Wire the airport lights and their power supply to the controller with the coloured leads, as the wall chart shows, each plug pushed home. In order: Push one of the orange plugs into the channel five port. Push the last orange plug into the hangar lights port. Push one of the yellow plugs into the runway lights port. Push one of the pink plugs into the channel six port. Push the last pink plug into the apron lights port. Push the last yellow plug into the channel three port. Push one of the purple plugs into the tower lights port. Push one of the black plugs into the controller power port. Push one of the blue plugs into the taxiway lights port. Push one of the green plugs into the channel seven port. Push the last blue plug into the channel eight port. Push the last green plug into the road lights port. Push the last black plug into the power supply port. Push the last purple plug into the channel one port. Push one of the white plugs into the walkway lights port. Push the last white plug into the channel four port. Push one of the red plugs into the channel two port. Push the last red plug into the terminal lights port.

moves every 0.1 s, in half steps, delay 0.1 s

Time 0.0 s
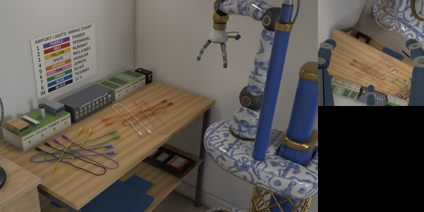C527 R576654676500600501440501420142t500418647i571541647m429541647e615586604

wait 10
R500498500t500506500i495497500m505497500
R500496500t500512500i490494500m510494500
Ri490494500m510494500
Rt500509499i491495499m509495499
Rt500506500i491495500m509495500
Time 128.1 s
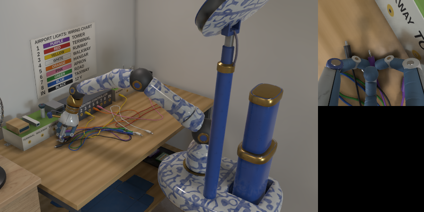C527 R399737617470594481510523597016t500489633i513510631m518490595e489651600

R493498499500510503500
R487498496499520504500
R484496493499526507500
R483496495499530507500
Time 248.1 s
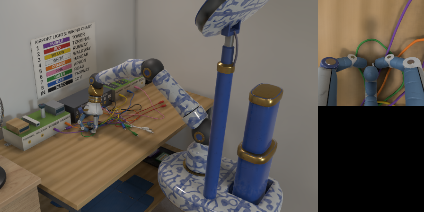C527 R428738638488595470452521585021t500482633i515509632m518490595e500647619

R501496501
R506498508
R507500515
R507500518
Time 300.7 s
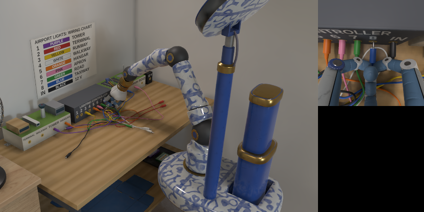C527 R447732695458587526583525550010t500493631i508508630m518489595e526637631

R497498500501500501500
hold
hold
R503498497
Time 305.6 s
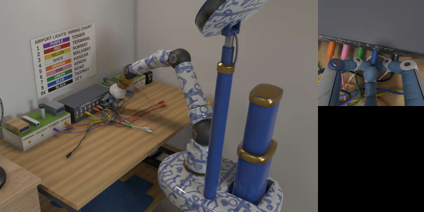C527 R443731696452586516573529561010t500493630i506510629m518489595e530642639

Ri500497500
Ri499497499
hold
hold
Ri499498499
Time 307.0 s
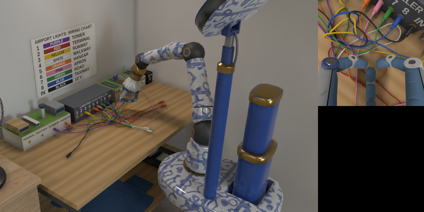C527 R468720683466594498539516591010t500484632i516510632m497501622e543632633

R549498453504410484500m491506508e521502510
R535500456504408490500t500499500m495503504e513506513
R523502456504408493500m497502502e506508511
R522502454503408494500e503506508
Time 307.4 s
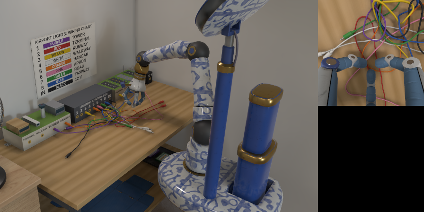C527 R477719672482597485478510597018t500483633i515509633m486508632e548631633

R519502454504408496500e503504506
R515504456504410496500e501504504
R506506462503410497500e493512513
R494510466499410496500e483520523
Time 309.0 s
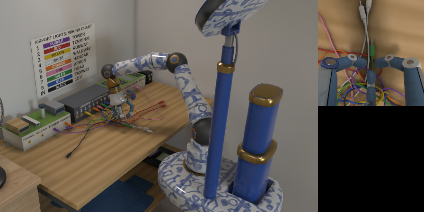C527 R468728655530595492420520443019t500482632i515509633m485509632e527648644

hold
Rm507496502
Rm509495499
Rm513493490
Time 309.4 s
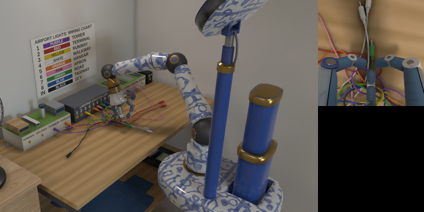C527 R468728655530595491420520443017t500482632i515509633m487508634e527649644

Rm513493489
Rm512493488
Rm510494487
Rm510494487
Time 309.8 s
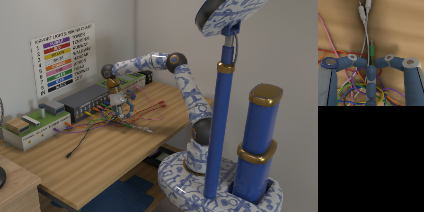C527 R468728655530595491420520444009t500482633i515509633m502499622e527649644

Rm509495486
Rm507495486
Rm507496487
Rm506496488
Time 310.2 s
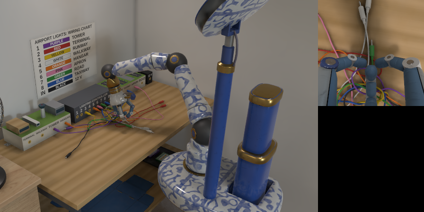C527 R468728655530595491420520444017t500482633i515509633m512493605e527649644

Rm505497492
R503500500m502499497
R508504494m501499498
R518508487m501500499
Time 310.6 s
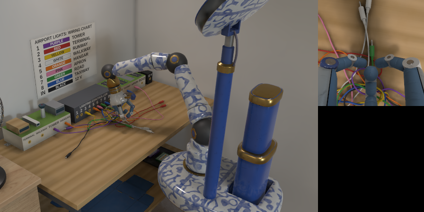C527 R468728654530595491420520444021t500482633i515509633m517490596e527648644

R528510480
R534512477500498500500
R534514474
R532514475
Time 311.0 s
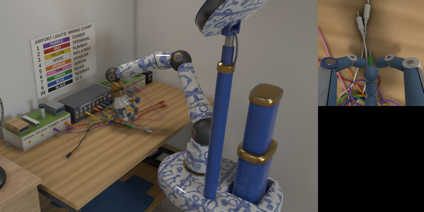C527 R474730650530595492421520443021t500482633i515509633m518490596e531645643

R528514480
R522516485e514498503
R513520490e507504507
R507520496e502506507
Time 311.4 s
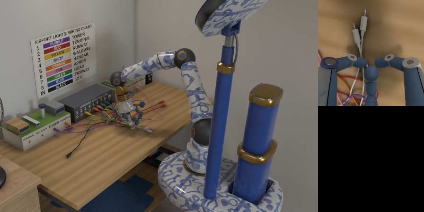C527 R479734646530595492421520443021t500482633i515509633m518490595e535643642

R501512499e499504504
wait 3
R500500500
R500502500
R500504500
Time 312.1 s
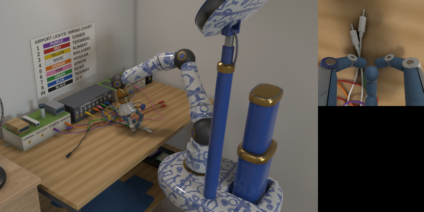C527 R480736646530595492421520443021t500482633i515509633m518490595e535644643

R500504500
R500504500
R500504500
hold
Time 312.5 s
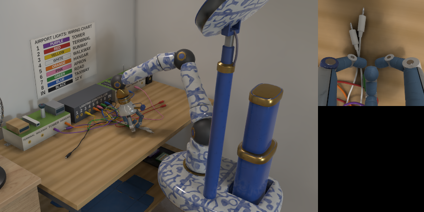C527 R480737646530595492421520443021t500482633i515509633m518490595e535644643

R500502500
R500504500
hold
R500502500
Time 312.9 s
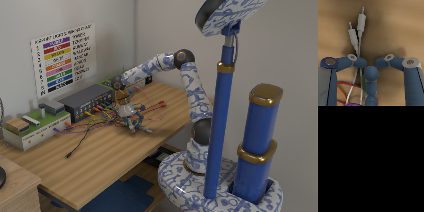C527 R480738646530595492421520443021t500482633i515509633m518490595e535644644

R500500500i501500500
hold
hold
hold
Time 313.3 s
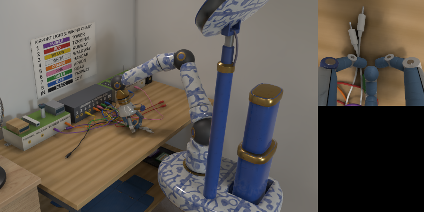C527 R480738646530595492421520443021t500482632i515508633m518490595e534644644

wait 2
R500498500
R501498501
R505498515
R506500528
R496500524
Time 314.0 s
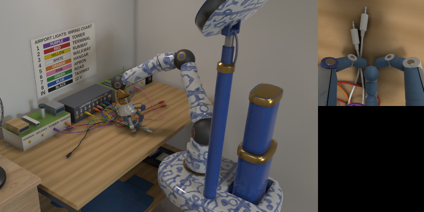C527 R480738648530595492421520443021t500482633i515509633m518490595e535644644

R483500512
R473500508
R469500512
R466500515
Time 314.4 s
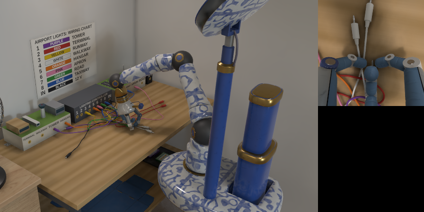C527 R477738651530595492421520443021t500482633i515509633m518490595e533647645

R465498516
R466500515
R469500515
R475500515
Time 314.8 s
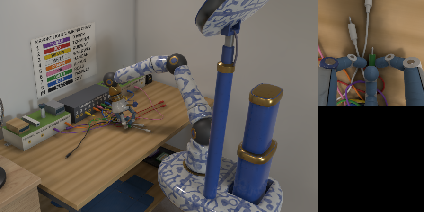C527 R470737654530595491421520443022t500482633i515509633m518490595e527651646

R482500513
R499502501
R513502493
R513500493
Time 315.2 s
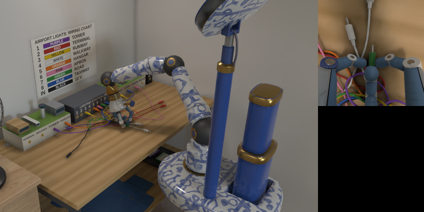C527 R468737656530595492421520443021t500482632i515509633m518490595e524653646

hold
R501500499
hold
hold
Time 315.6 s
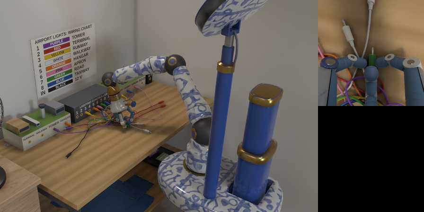C527 R469737655530595492421520443021t500483632i515509633m518490595e525651646

hold
Rt500502503i498499501
hold
Rt500504500i496498497
Rt500506498i496498498
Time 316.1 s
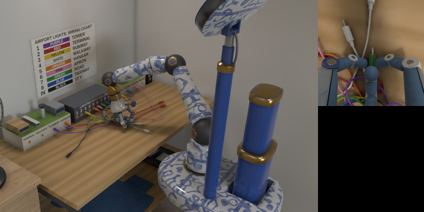C527 R469737655530595492421520443020t500484634i515508634m518490595e525651646

Rt500506497i496498497
Rt500506497i496498497
Rt500506497
hold
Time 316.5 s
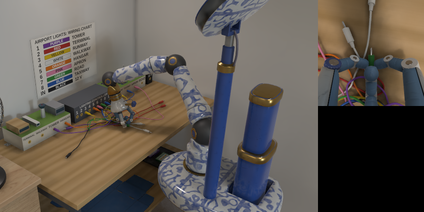C527 R469737655530595492421520443017t500486633i512508632m518490595e525651646

Ri498496498
hold
hold
R508494491500504500500
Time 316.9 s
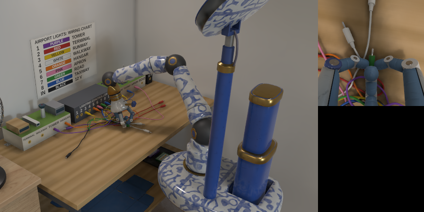C527 R469737655530595492421520443016t500487633i512509632m518490595e525651646

R522484480499514501500e527482498
R538480464496534501500e547470495
R544480454493554504500e559460491
R540484453493568504500e561456483
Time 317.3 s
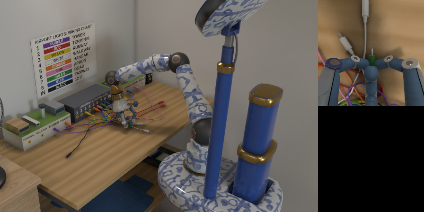C527 R473735651528595488414519452016t500488633i512510632m518490595e531648645

R533486460494578503500e558458478
R518488470496582501500e546462475
R505486477496584501500e536466474
R498488482497584500500e531466468
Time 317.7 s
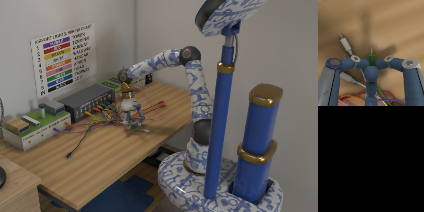C527 R479732642515595474401516501016t500488633i513510633m518490595e542639640

R495490485500584500500e528466463
R495490485500582500500
R497488486499582501500
R496490490499582501500
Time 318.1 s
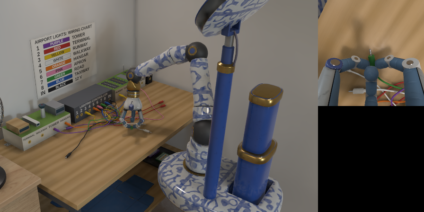C527 R478730638497595470419515557016t500488633i514509633m518490595e547631633

R496492496499582501500
R494494500500580500500
R496496504500580500500
R493496507500582500500
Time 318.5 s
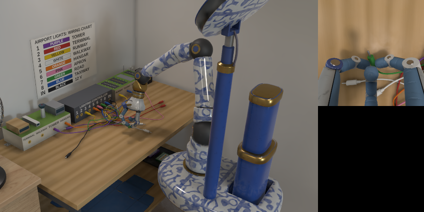C527 R477728637480595477464515592017t500489632i515509633m518490595e550624621

R493496507500582500500
R493496507500580500500
R496496510500580500500
R500498517500582500500
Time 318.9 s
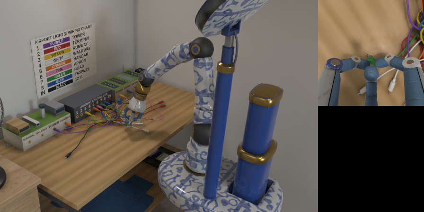C527 R475728639470595492522515596017t500489632i515509633m518490595e548619609

R503498525500582500500
R508498532500582500500
R512498537501582499500
R512500539501582499500
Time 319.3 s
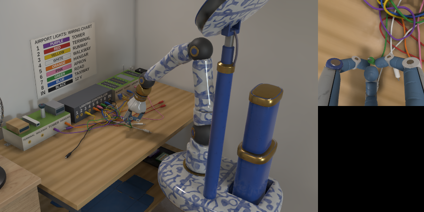C527 R475727644470595509572516568017t500489632i515509634m518490595e546617601

R512500542501582499500
R514502552501582499500
R517502563501580499500
R520504577501572499500e477514539
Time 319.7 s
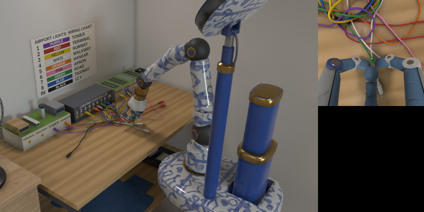C527 R478727654480595524597516517016t500490631i515509634m518490595e543618601

R523504583501564499500e474516541
R521506579500554497500e461516526
R517504569501544499500e446516507
R512502556501534499500e449514498
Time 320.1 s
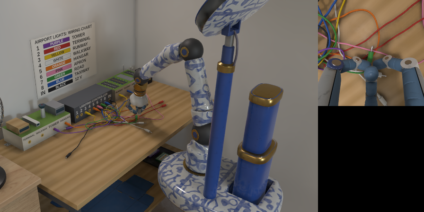C527 R483728670493595529594516470011t500492630i511506631m518490595e537621608

R511500538501524499500e463510498
hold
hold
R500500500
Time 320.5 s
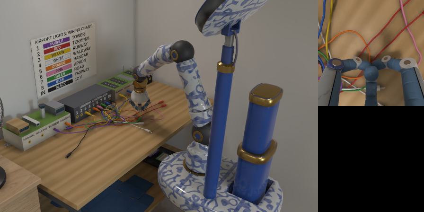C527 R485728678499595530587515454011t500492630i510505630m518490595e529623608

R500500494500500500500t500494502i502502503m485508525
R501498473500502503500t500491502i505504503m468518536
R501498450500504506500m471516529
R500498436500506506500t500495501m477513518
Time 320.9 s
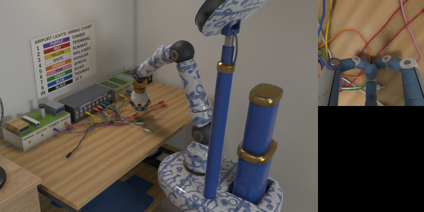C527 R485728676499595531587516454008t500487632i511506632m508495615e529622606

R499498435500506506500i502501500
R499498443499506504500
R499498458500504503500
R500500477
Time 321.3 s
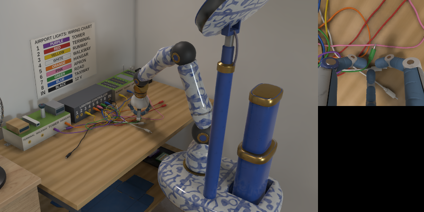C527 R485728664495595531584520450018t500482633i515509633m486508632e529620594

hold
hold
hold
Rm508496502
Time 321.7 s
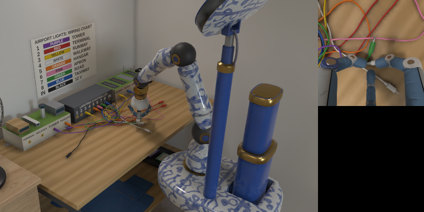C527 R485728661495595531584521450019t500482633i515509633m486508632e529619591

Rm511494495
Rm513493490
Rm512493489
Rm511493488
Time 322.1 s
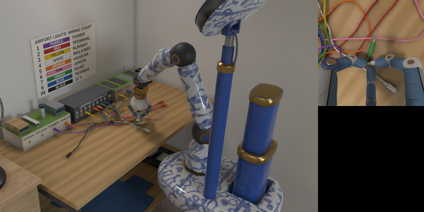C527 R485728661495595531584521450012t500482633i515509633m495503629e529619591

Rm510494487
Rm509494487
Rm508495486
Rm507496486
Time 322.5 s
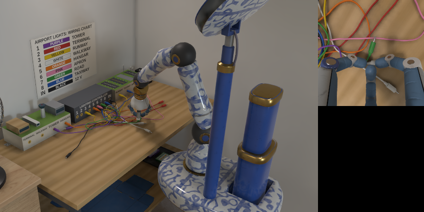C527 R485728661495595531584520450013t500482633i515509633m507496614e529619591

Rm507496487
Rm506497489
hold
R500500500500502500500m502499497
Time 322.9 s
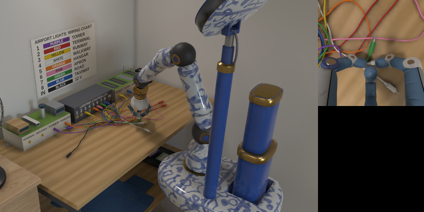C527 R485728661495595531584520450019t500482633i515509633m515491599e529619591

R497508503500510500500m501499498
R492518506500518500500
R489526509500520500500
R493528510500518500500
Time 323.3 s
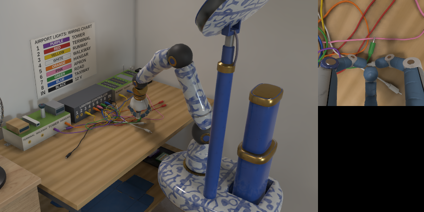C527 R484730661497595531580520444021t500482633i515509633m517490596e524621589

R497526506500514500500e456522491
R499522501e469516492
R500512500
R501504501
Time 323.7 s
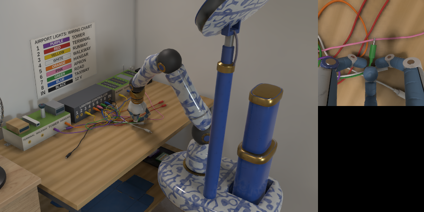C527 R483735662501595531575520437021t500482633i515509633m517490595e515625588

hold
hold
R500502500
R500504500
R500504500e490506493
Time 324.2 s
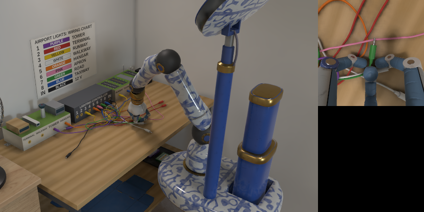C527 R483736663501595531575520437021t500482633i515509633m517490595e515626588

R500504500e487506490
Re489506492
R500502500
R500502500
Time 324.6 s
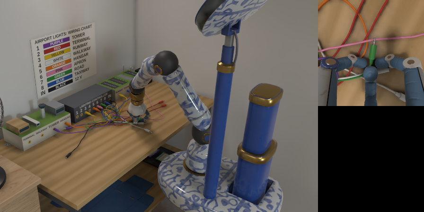C527 R483737663501595531575520437021t500482633i515509633m517490595e512627586

R500504500e490506493
R500504500e487508490
Re490506493
hold
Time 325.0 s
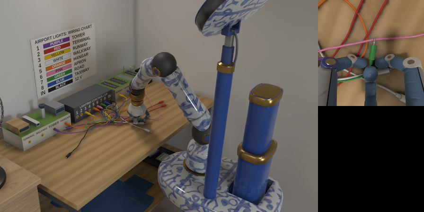C527 R483738663501595531575520437021t500482633i515509632m517490595e511628585

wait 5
R500498500
hold
R497498503
R496500507e487508496
Re487510493
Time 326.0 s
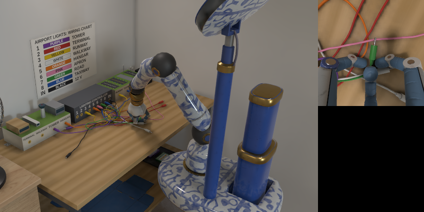C527 R483737663501595531575520437021t500482633i515509632m517490595e510628585

hold
hold
hold
hold
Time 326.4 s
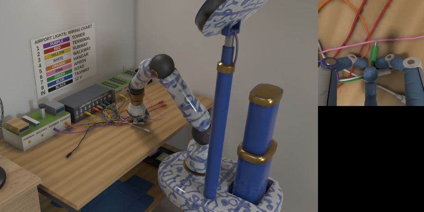C527 R483737663501595531575520437021t500482633i515509632m517490595e509629584

hold
Rt500502502i498499501
Ri497498498
Rt500505499i496498498
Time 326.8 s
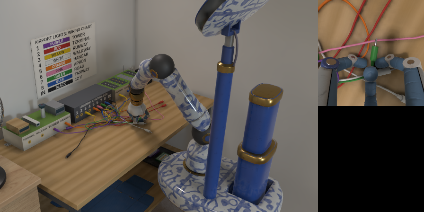C527 R483737663501595531575520437020t500483634i515508633m517490595e509629584

Rt500506497i496498497
Rt500506497i497498498
Rt500506497i497498499
Rt500505498i497498499
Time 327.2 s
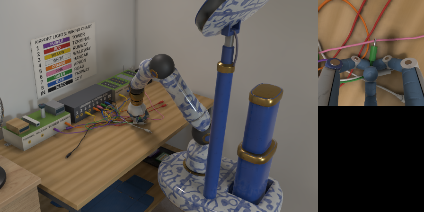C527 R483737663501595531575520437013t500489632i511506630m517490595e509629584

Rt500506497
Rt500506497
Rt500506497
Rt500506497
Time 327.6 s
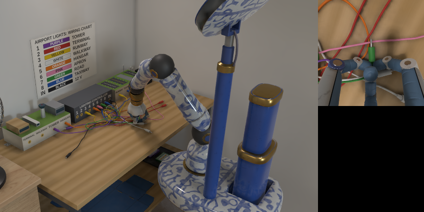C527 R483737663501595531575520437010t500493630i510507631m517490595e509629584

hold
Rt500506497i498496498
hold
hold
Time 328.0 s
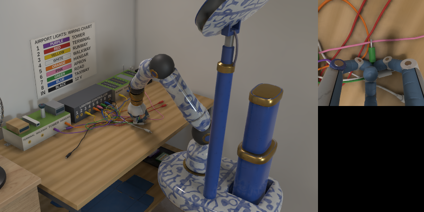C527 R483737663501595531575520437010t500495631i510508631m517490595e509629584

hold
hold
R503486503e497500489
R506474508500498500500e498500484
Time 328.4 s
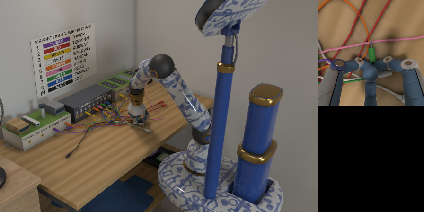C527 R483737664501595531575520437009t500496631i510509631m517490595e509629584

R513466521500494497500
R522466535499490496500
R532470550500486494500
R539476560500484494500
